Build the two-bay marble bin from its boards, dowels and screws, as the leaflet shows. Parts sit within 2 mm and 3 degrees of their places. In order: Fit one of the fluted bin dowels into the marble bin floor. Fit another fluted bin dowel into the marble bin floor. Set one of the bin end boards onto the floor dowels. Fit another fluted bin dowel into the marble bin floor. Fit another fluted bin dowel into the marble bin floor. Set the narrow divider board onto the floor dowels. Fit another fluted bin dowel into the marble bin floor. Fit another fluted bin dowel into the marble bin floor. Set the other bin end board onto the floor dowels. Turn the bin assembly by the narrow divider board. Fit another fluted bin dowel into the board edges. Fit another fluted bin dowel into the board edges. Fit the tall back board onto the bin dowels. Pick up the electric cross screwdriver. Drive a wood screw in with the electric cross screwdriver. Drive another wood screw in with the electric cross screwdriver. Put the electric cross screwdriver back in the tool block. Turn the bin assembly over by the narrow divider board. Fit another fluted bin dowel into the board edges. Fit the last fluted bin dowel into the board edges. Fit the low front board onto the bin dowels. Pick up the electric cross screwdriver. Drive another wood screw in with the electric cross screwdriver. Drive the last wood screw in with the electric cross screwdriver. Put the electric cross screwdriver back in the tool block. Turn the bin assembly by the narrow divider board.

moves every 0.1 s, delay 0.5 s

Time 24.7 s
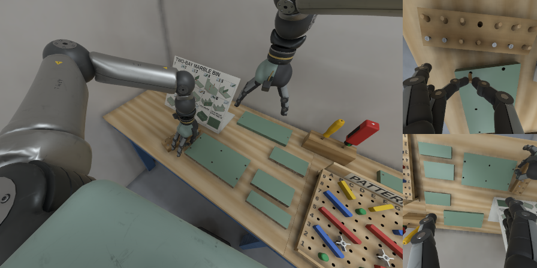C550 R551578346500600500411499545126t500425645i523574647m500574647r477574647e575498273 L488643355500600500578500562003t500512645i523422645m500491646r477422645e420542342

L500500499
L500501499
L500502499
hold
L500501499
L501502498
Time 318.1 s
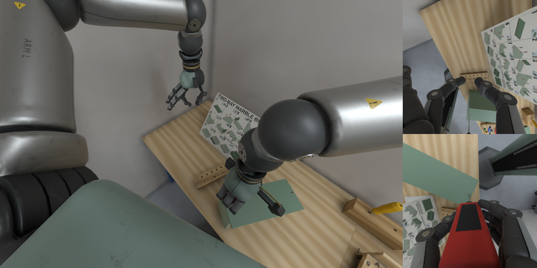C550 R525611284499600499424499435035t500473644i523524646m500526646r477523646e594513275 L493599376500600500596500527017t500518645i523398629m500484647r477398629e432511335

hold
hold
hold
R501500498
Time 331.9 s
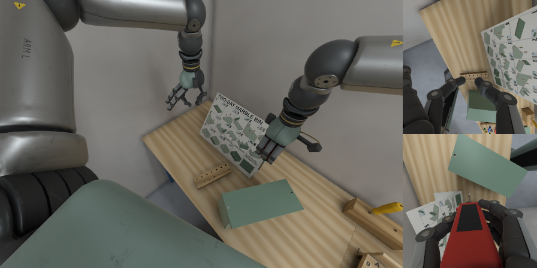C550 R564603315499600499423498436035t500474644i523524646m500527646r477523646e608509260 L493599376500600500596500527017t500518645i523398629m500484647r477398629e432511335

R530510477e517510477
R517515486e510510491
R505514495e505508501
R499508499e501504505
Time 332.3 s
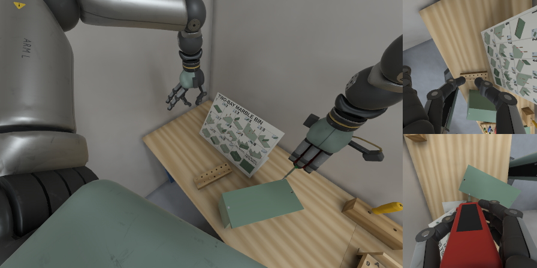C550 R580595304499600499423498436035t500474644i523524646m500527646r477523646e616504245 L493599376500600500596500527017t500518645i523398629m500484647r477398629e432511335

Re499501504
hold
hold
hold
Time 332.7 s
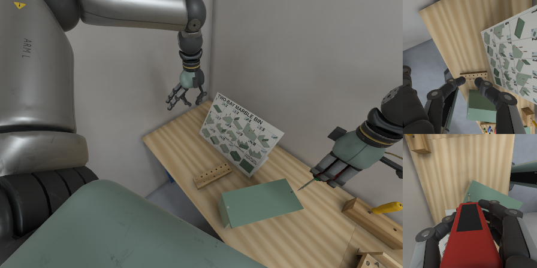C550 R590599296499600498423498436035t500474644i523524646m500527646r477523646e624507234 L493599376500600500596500527017t500518645i523398629m500484647r477398629e431511335

hold
hold
R499499500
hold
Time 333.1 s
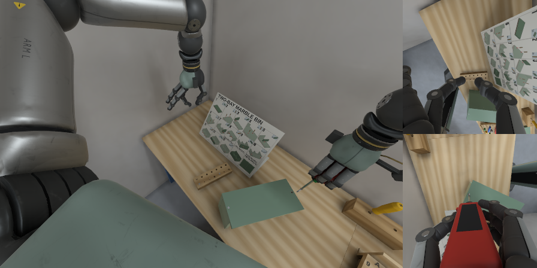C550 R590600296499600498423498436035t500474644i523524646m500527646r477523646e624508234 L493599376500600500596500527017t500518645i523398629m500484647r477398629e432511335

Rt500536482i500478492m500477493r500480493
R499498498
hold
R499500499
R498504501
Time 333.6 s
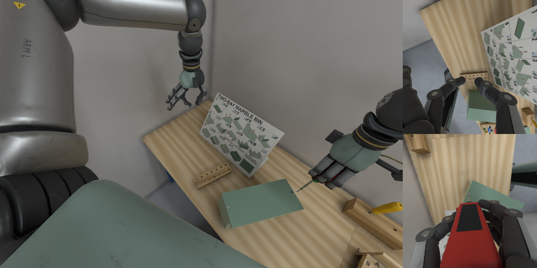C550 R590600296499600498423498436035t500474644i523524646m500527646r477523646e624508235 L493599376500600500596500527017t500518645i523398629m500484647r477398629e432511335

R497506502
R497506503501500500500
R498505502
R498503500
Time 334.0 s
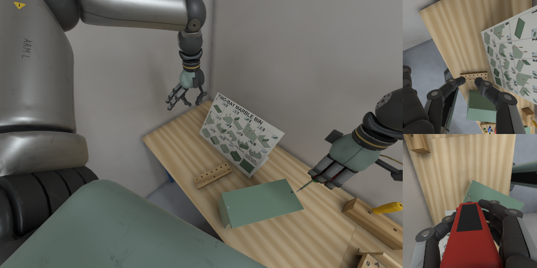C550 R590600296499600498423498436035t500474644i523524646m500527646r477523646e624508235 L493599376500600500596500527017t500518645i523398629m500484647r477398629e432511335

hold
hold
hold
R500500499
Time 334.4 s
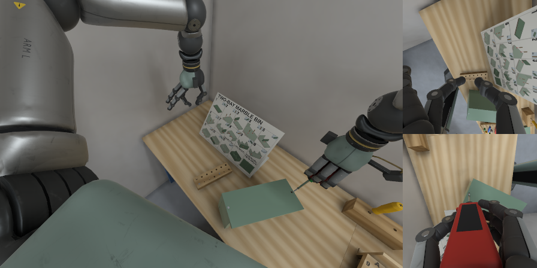C550 R589604297499600499423498436035t500474644i523524646m500527646r477523646e624509237 L493599376500600500596500527017t500518645i523398629m500484647r477398629e432511335

R500502499
R500503499
R500503498
R499503498
R499503498
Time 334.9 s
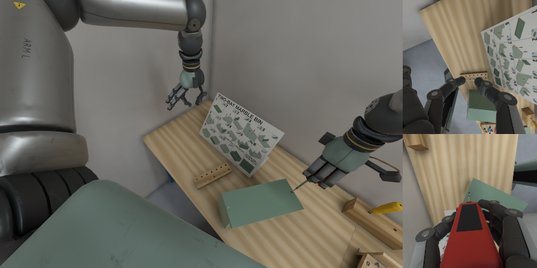C550 R589604297499600499423498436035t500474644i523524646m500527646r477523646e624510237 L493599376500600500596500527017t500518645i523398629m500484647r477398629e432511335

R499503499
R499504499
R500504499
R500503499
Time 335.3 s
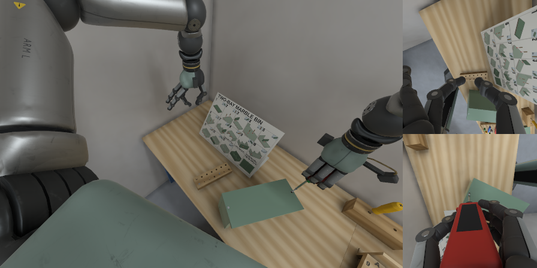C550 R589606297499600499423498436035t500474644i523524646m500527646r477523646e624511237 L493599376500600500596500527017t500518645i523398629m500484647r477398629e432511335

R499503499
R499503498
R499504498
R500504499
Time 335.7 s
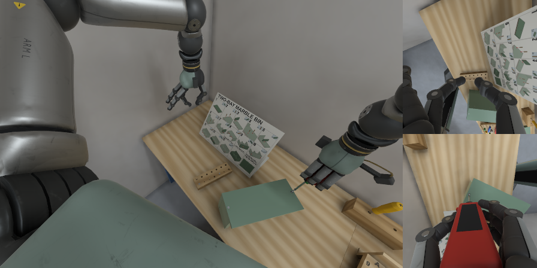C550 R589609297499600499423498436035t500474644i523524646m500527646r477523646e625512238 L493599376500600500596500527017t500518645i523398629m500484647r477398629e432511335

R500503499
R499498498
R500498498
R500499499
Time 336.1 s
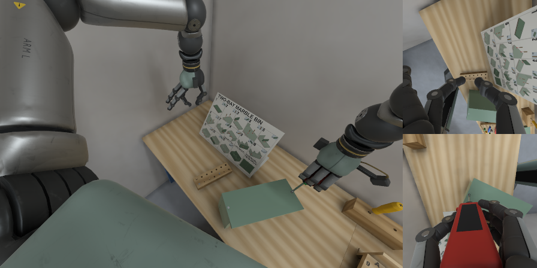C550 R589610297499600499423498436035t500474644i523524646m500527646r477523646e625513239 L493599376500600500596500527017t500518645i523398629m500484647r477398629e432511335

hold
hold
hold
hold
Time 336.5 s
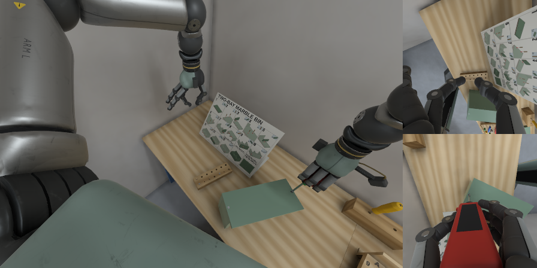C550 R589611297499600499423498436035t500474644i523524646m500527646r477523646e625513239 L493599376500600500596500527017t500518645i523398629m500484647r477398629e432511335

R500502499
R500505499
R500507498
R500508498
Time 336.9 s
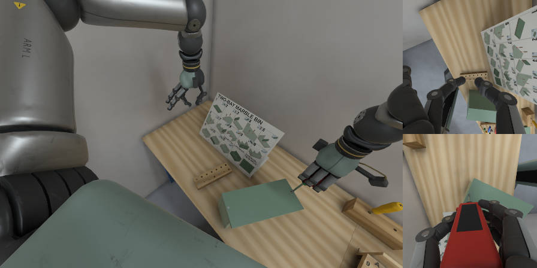C550 R589611297499600499423498436035t500474644i523524646m500527646r477523646e625513239 L493599376500600500596500527017t500518645i523398629m500484647r477398629e432511335

hold
R501508498
R501509498
hold
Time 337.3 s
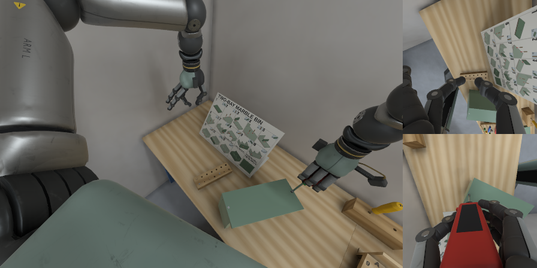C550 R589612298499600499423499436035t500474644i523524646m500527646r477523646e626514240 L493599376500600500596500527017t500518645i523398629m500484647r477398629e432511336

hold
R501509497
hold
hold
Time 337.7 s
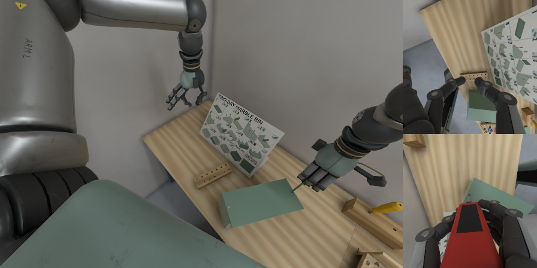C550 R589612298499600499423499436035t500474644i523524646m500527646r477523646e626514240 L494599376500600500596500527017t500518645i523398629m500484647r477398629e432511336

R501509498
R501509498500501501500
hold
hold
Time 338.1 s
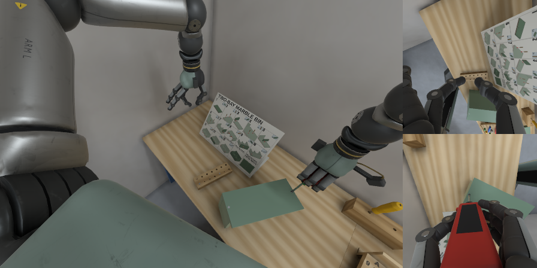C550 R589612298499600499423499436035t500474644i523524646m500527646r477523646e626514240 L494599376500600500596500527017t500518645i523398629m500484647r477398629e432511336

hold
hold
hold
hold
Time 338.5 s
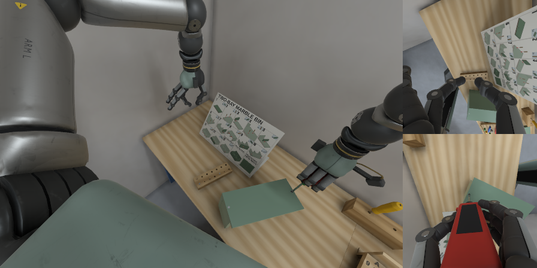C550 R589613298499600499423499436035t500474644i523524646m500527646r477523646e626514240 L494599376500600500596500527017t500518645i523398629m500484647r477398629e432511336

R500508497
R500509497
hold
R501509498
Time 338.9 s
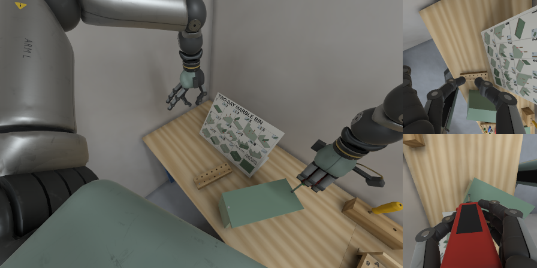C550 R589613298499600499423498436035t500474644i523524646m500527646r477523646e626515240 L493599376500600500596500527017t500518645i523398629m500484647r477398629e432511336

R501509498
Ri500479493
R501509497
R501509497
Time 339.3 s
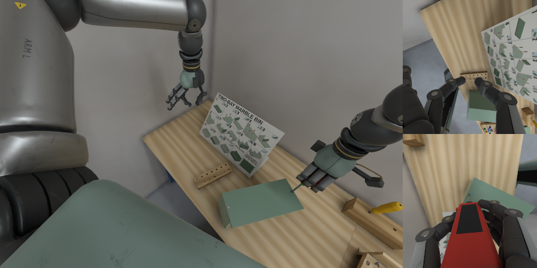C550 R589613298499600499423499436035t500474644i523524646m500527646r477523646e626515240 L493599376500600500596500527017t500518645i523398629m500484647r477398629e432511336

R501510497
hold
hold
hold
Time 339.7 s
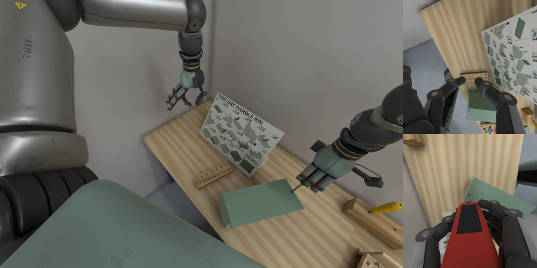C550 R589614298499600499423499436035t500474644i523524646m500527646r477523646e626515241 L493599376500600500596500527017t500518645i523398629m500484647r477398629e432511336

hold
R501509497
hold
R500509497
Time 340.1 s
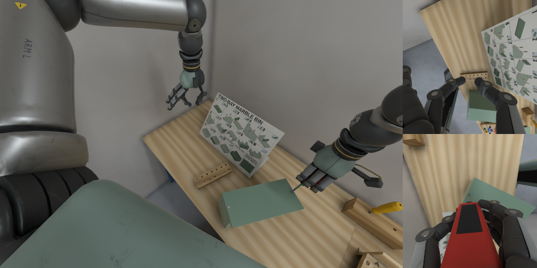C550 R589614298499600499423499436035t500474644i523524646m500527646r477523646e626515241 L494599376500600500596500527017t500518645i523398629m500484647r477398629e432511336

R500509498
R501510498
hold
R501509497
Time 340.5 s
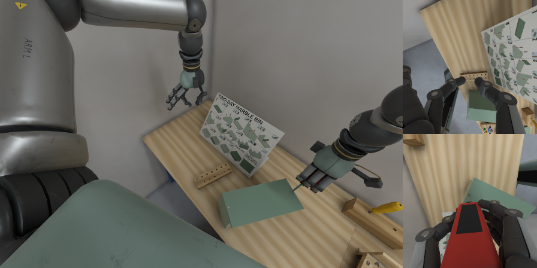C550 R589614298499600499424499436035t500474644i523524646m500527646r477523646e626515241 L494599376500600500596500527017t500518645i523398629m500484647r477398629e432511336

hold
R501509497
hold
R501509497
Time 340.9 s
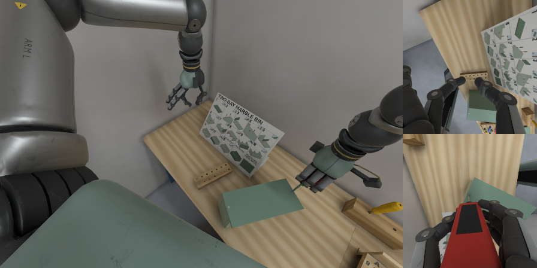C550 R589615298499600499424499436035t500474644i523524646m500527646r477523646e626515241 L494599376500600500596500527017t500518645i523398629m500484647r477398629e433511336

hold
R501510497
hold
hold
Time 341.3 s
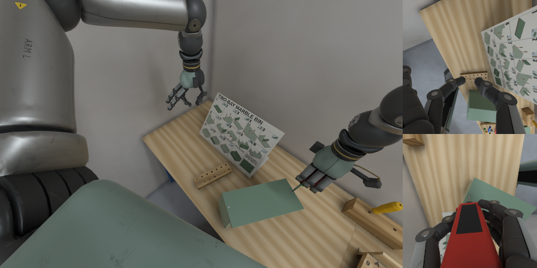C550 R589615298499600499424499436035t500474644i523524646m500527646r477523646e626516241 L493599376500600500596500527017t500518645i523398629m500484647r477398629e432511336

hold
hold
hold
R500509498
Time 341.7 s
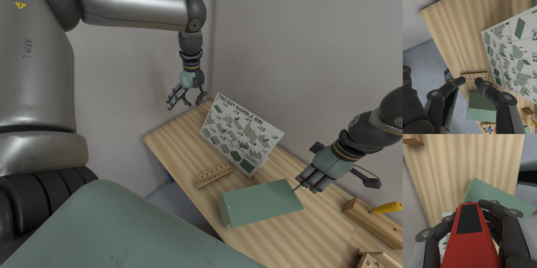C550 R589615298499600499424499435035t500474644i523524646m500527646r477523646e627516241 L494599376500600500596500527017t500518645i523398629m500484647r477398629e433511336

hold
R501510497
hold
hold
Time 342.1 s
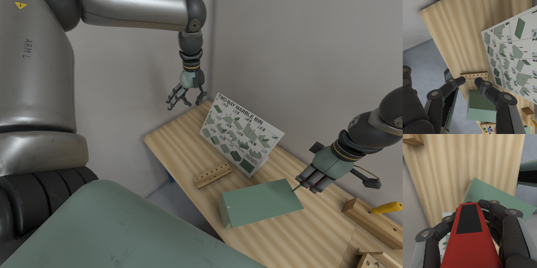C550 R589615298499600499424499435035t500474644i523524646m500527646r477523646e626516241 L494599376500600500596500527017t500518645i523398629m500484647r477398629e432511336

R501507497
R501495498
R503480497
R515466494
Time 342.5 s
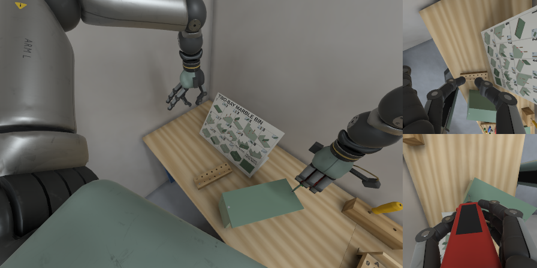C550 R589615298499600499424499435035t500474644i523524646m500527646r477523646e626516241 L494599376500600500596500527017t500518645i523398629m500484647r477398629e433511336

R528462489
R541475485e509495468
R551491483e511504470
R556502483500501500500e512511473
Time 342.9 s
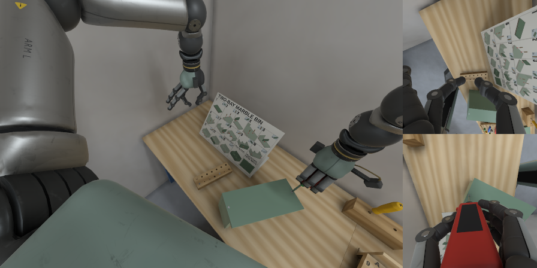C550 R589612297499600498423498436035t500474644i523524646m500527646r477523646e626514239 L493599376500600500596500527017t500518645i523398629m500484647r477398629e432511335

R557507484e511513475
R554510484e509513480
R553510483e508513482
R552509483500501500500e506511485
